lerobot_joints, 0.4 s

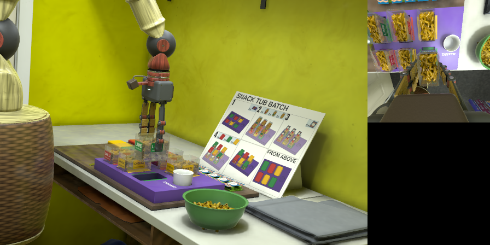R joints 21 5 38 108 3 29 -24, 449 -158 935, 1 2 -100, 1 -100 -2, 52. Torso joints 262. Base. Camera -464 -1613 1314, 56 81 -18, 83 -56 9
{"j1.pos": 21.5, "j2.pos": 5.1, "j3.pos": 37.5, "j4.pos": 107.6, "j5.pos": 2.7, "j6.pos": 29.5, "j7.pos": -24.4, "grip.pos": 39, "t1.pos": 262.2, "forward.pos": 0.0, "left.pos": 0.0, "turn_left.pos": 0.0}

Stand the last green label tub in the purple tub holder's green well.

{"j1.pos": 21.5, "j2.pos": 6.9, "j3.pos": 39.0, "j4.pos": 107.1, "j5.pos": 2.2, "j6.pos": 26.3, "j7.pos": -24.1, "grip.pos": 31, "t1.pos": 262.2, "forward.pos": 0.0, "left.pos": 0.0, "turn_left.pos": 0.0}
